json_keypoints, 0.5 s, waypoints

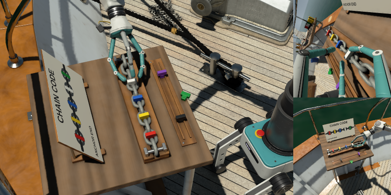R 631 -161 898, 6 85 -52, -4 -51 -86, 45, tips 0 -29 199, 25 14 200, -25 14 199. Base. Camera 882 696 1928, -20 -58 -79, -94 35 -1
{"arm": {"points": [623.5, -263.7, 960.1, 632.4, -144.5, 925.9, 629.7, -178.0, 870.2], "thumb": [0.0, -28.6, 199.4], "index": [25.3, 14.5, 199.6], "middle": [-25.2, 14.4, 199.1]}, "base": [0.0, 0.0, 0.000]}

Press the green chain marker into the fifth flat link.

{"arm": {"points": [585.9, -228.0, 977.8, 575.8, -121.8, 913.8, 607.8, -162.6, 874.3], "thumb": [0.0, -28.8, 199.4], "index": [25.7, 14.8, 199.6], "middle": [-24.8, 14.1, 199.1]}, "base": [0.1, -0.5, 0.000]}
